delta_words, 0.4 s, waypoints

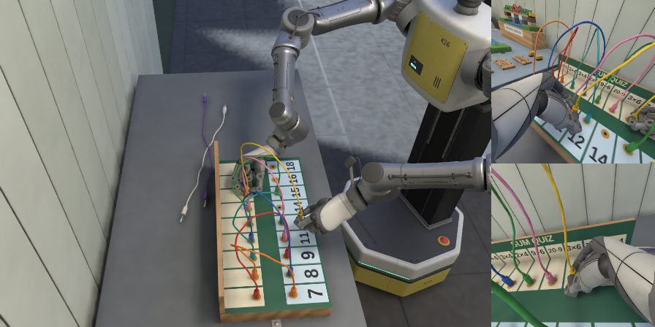R 6 994 878, -13 70 -70, -98 0 18, 0, tips 18 39 122, 19 62 122, 7 47 72, -11 44 64. L 147 950 750, -57 71 42, 59 0 81, 2, tips 18 -38 122, 19 -63 124, 7 -48 70, -11 -45 62. Base. Camera 1056, 0 71 71, 100 0 0

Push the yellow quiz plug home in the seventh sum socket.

R down 18 away 1 tipaway 0t505537478i507467476m500500497r500501497 L right 0 close 2t499495498i501504498m500500500r500500500 B500500500
